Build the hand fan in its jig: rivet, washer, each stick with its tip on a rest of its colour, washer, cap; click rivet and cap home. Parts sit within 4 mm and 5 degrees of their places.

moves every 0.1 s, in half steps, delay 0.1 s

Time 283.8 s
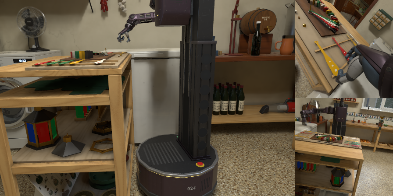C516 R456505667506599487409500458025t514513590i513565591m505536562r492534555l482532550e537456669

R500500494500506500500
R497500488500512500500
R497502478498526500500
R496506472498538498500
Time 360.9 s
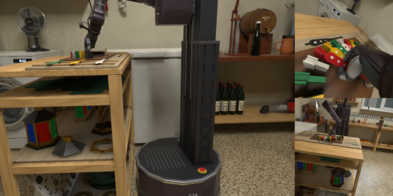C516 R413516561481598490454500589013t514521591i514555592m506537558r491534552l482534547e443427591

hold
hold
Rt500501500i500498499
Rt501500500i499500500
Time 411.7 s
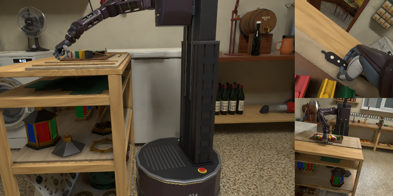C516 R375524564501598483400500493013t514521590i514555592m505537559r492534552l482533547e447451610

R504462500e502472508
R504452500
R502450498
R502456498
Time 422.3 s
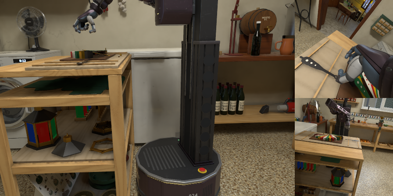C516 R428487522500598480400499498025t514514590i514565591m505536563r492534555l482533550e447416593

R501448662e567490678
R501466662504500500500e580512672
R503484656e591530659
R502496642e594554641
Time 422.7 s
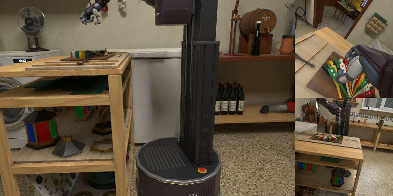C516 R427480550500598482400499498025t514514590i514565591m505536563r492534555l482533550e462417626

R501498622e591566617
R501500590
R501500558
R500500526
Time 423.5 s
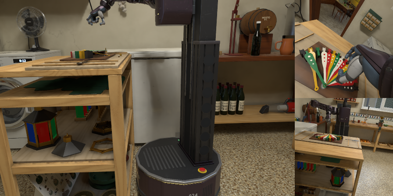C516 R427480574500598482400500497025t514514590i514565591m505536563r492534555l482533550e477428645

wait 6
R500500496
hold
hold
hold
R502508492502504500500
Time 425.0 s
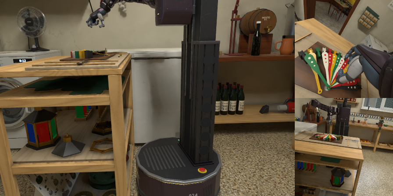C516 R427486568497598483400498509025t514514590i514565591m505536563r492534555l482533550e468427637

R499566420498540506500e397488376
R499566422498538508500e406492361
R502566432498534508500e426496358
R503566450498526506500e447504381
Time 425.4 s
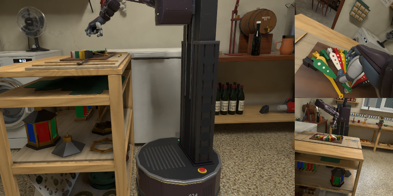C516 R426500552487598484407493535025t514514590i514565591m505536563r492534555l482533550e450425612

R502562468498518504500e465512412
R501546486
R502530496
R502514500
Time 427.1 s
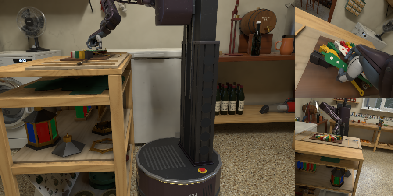C516 R427513550485597483409493540018t514517590i514560591m505536563r492534555l482533550e444433600

Ri500495500
Rt501503500i501495500
Rt501504500i501495500
Rt501504500i501495500
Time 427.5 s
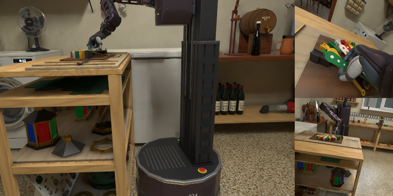C516 R427514550485597483409493540013t514520590i515554592m505536563r492534555l482533550e444433600

Ri500497500
Rt500502499i500498499m500500499r500500499l500500499
Rt500502499i500498499m500500498r500500498l500500498
Ri500498499m500500497
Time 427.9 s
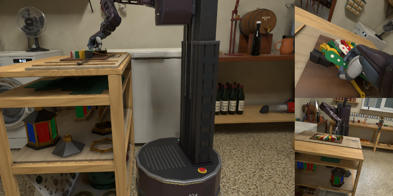C516 R427514550485597483409493540008t515523590i515550591m505536562r492534555l482533550e444433600

R502498498r500500498l500500498
R502496498t500501500i500498500m500500498
R502492498t500501500m500500498r500501498e502490494
R502488498t500502500
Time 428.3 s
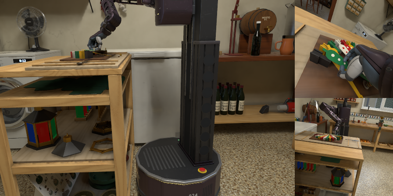C516 R427514550485597483409493540006t515524590i515549591m505537559r492534553l482533547e444432600

R502484498i500498499l501500499
R502482498
R500480498t500502499i500497499
R500476498
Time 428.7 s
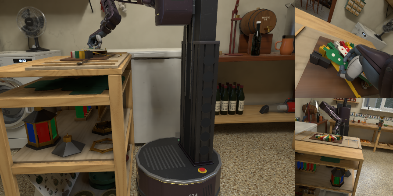C516 R427511550485597483409493541005t515525590i515549592m505537558r492535551l482533547e445430600

R500474496
R500474494
R502478496
R502486500
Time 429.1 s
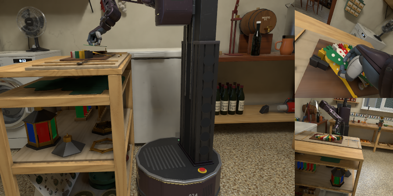C516 R426507549485597483409493540005t515526590i515549592m505536558r492535551l483533547e446427601

hold
hold
hold
hold
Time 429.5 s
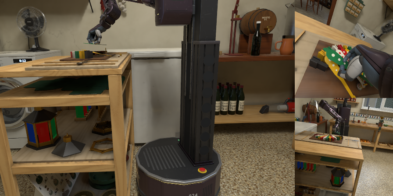C516 R427505550485597483409493541005t515526590i515549592m505536558r492535551l483533547e446426602

R499494484502498500500
R494488466502494500500e495488476
R484486437502486498500e491486456
R477490409502480496500e490486434
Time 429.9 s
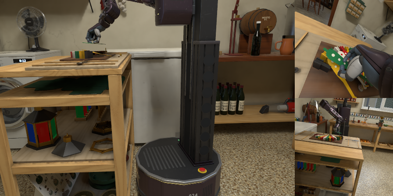C516 R425504544486598484407493537005t515526590i515549592m505536558r492535551l483533547e445425597

R469494384502474496500e489494416
R464496368502470496500e491502410
R462498358504466494500
R464500358504466494500e493536414
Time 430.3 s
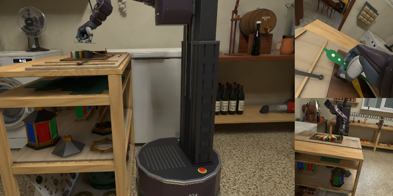C516 R419503520493598484402496518005t515526590i515549592m505536558r492535551l483533547e443425580

R464510362504468496500e495552416
R464522370502470496500e497570418
R470540392502474498500e502576426
R479554417502480498500e506572438
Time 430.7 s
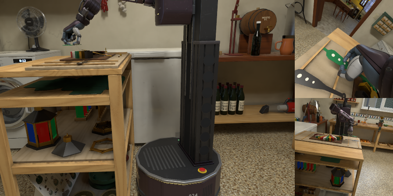C516 R412507495500599486400500498005t515526590i515549592m505536558r492535551l483533547e443436564

R489562451500488500500e507560455
R494560474500494502500
R498548492e504548494
R500532500e500544502
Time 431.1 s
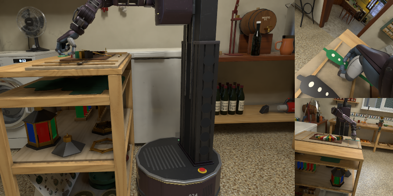C516 R410518488501599486400500493005t515526590i515549592m505536558r492535551l483533547e445447558

R502516502e500522506
Re500506502
R502500500
hold
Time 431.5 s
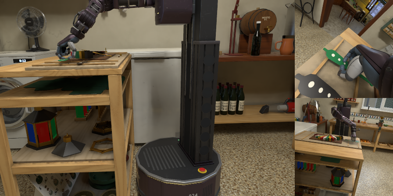C516 R410521489500599486400499493005t515526590i515549592m505536558r492535551l483533547e445450558

hold
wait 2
R502498502
hold
hold
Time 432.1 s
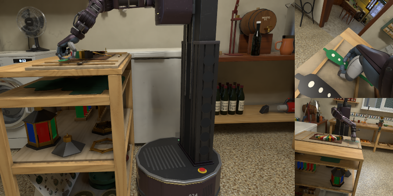C516 R410520489500599486400499493005t515526590i515549592m505536558r492535551l483533547e444450558

hold
R502506500
R502514500
R502516500
R502512498
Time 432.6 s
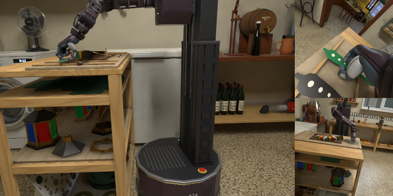C516 R410523489501599486400500493005t515526590i515549592m505536558r492535551l483533547e445451558

hold
hold
hold
hold
Rt500498500i500502499m500500501r499500501l500500501
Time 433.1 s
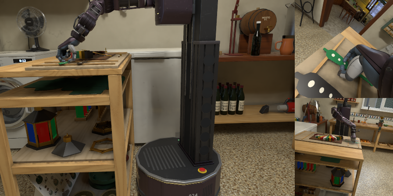C516 R410523489500599486400499493005t515526590i515549592m505536558r492535551l483533547e445452558

Rt499493501i499510500m500500502r499500502
Rt499490501i498515500r499500503l500499502
Rt499490501i498515500m500500502r500500502l500499502
Rt499494500i498512500m500500503r500500502
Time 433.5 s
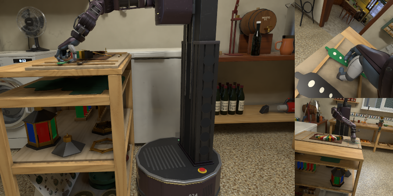C516 R410523489500599486400499493020t514516591i514561591m505536560r491534554l482532549e445452558

Ri499509500l500500501
hold
Rr500499501
Ri499503501
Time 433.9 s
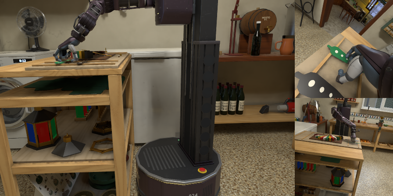C516 R410523489500599486400499493026t513514591i514567590m505536562r491534555l482532550e445452558

hold
Ri499502501
Ri499501501
hold
R502500500i499501502
R502496500i499501502
R502492500i499500502
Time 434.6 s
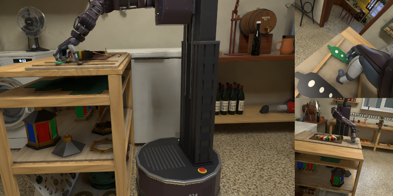C516 R410523489500599486400499493025t513514591i513567591m505536562r491533556l482532550e445452558

R502486500
R502478500
R502468500
R502464500i499499500
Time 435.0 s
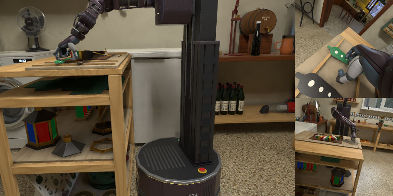C516 R410520489500599486400499493025t513514591i513567593m505536562r491533556l482532550e444449559

R502464500
R502468498
R502478498i499499499
hold
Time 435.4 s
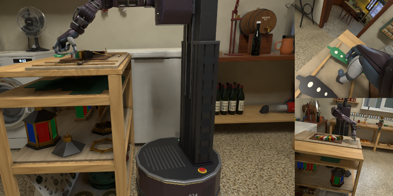C516 R410514489500599486400499493025t513514591i513566593m505536562r491533556l482532550e444446560

R502498500i500499499
hold
Ri499499499
hold
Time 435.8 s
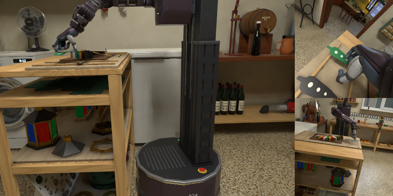C516 R410513489500599486400499493024t513514591i513565592m505536562r491533556l482532550e444446560

hold
Ri499500499
hold
R502496500e500490498
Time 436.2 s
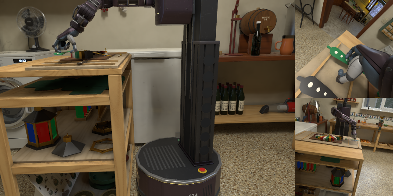C516 R410513489500599486400499493024t513514591i513565591m505536562r491533556l482532550e444446560

R502484500i499500500e500480498
R502468500e500468500
R502452498i499500501e498460502
R502448500e498452500
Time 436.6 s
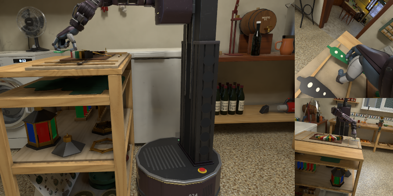C516 R410509489500599486400499493024t513514591i513565591m505536562r491533556l482532550e444441560

R502450500i499500501e500450500
R502450500e500450500
R504450498e500452500
R502448498e500450500
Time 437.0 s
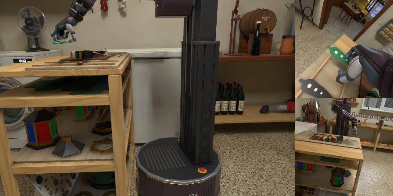C516 R410499489500599486400499493024t513514591i513565592m505536562r491533556l482532550e444431560

R502450500e500452500
R502454500i499500499e500454500
R504460500e500460500
R502462500e500462500
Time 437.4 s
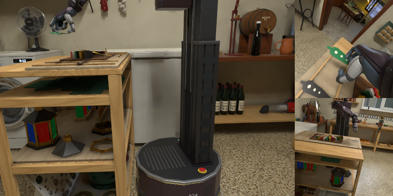C516 R410490489500599486400499493024t513514591i513565592m505536562r491533556l482532550e444422560

R502464500e500464500
R502472500e500470500
Re500482498
hold
